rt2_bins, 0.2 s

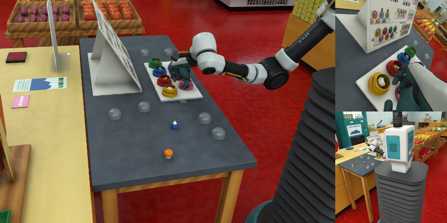R 465 -449 876, 0 0 -100, 12 -99 0, 20, tips 16 22 107, 17 71 107, 6 43 74, -10 40 66, -21 39 60. Base. Camera 1009 501 1463, -39 -74 -55, -90 44 5

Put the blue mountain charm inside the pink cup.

0 148 161 128 128 128 132 201 128 128 128 128 128 128 128 128 128 128 128 128 128 128 128 128 128 128
